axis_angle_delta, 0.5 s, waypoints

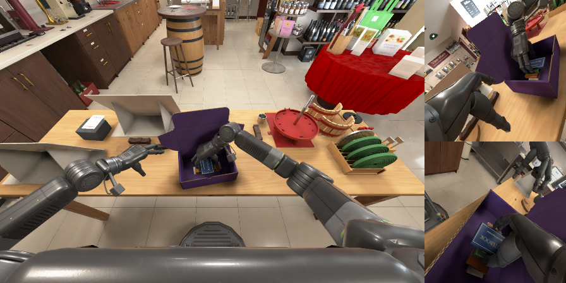R 407 30 857, 0 0 -100, -19 98 0, 72, tips 15 4 125, 24 90 126, 6 92 125, -10 41 63, -22 40 55. L 365 253 947, 28 -20 -94, -77 54 -34, 96, tips 16 12 123, 24 -105 125, 7 -106 125, -10 -40 66, -22 -40 59. Base. Head 0 52. Camera 67 2 1464, 62 0 -78, 0 -100 0

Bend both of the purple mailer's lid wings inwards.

right position: 0.0 -0.1 2.3; gripper: 7.2; thumb: 0.0 0.0 0.0; index: 0.0 0.0 0.0; middle: 0.0 -0.2 0.0; ring: 0.0 -0.1 0.3; little: 0.1 0.0 0.3
left position: 0.0 0.0 0.0; rotation: 0.76 -0.65 0.00 0.1; gripper: 9.6; thumb: 0.0 0.0 0.0; index: 0.0 -0.1 0.0; middle: 0.0 -0.1 0.0; ring: 0.0 0.0 0.0; little: 0.0 0.0 0.0
base: 0.0 0.0 0.0
